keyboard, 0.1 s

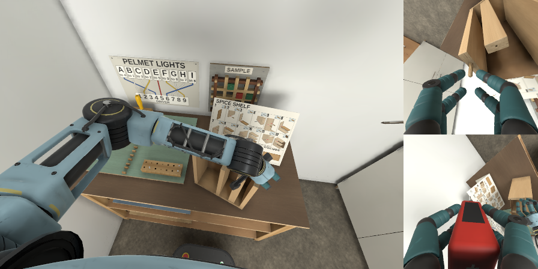R 437 189 179, 8 78 62, -72 48 -50, 33, tips 20 -23 130, 19 26 130, -19 23 130, -19 -25 131. L 203 498 229, 50 84 23, -49 6 87, 17, tips 19 16 131, 19 -17 131, -19 -16 131, -19 15 131. Base. Head 8 52. Camera 817, 0 79 62, 100 0 0

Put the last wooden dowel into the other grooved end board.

R> x15 L> r7 x1
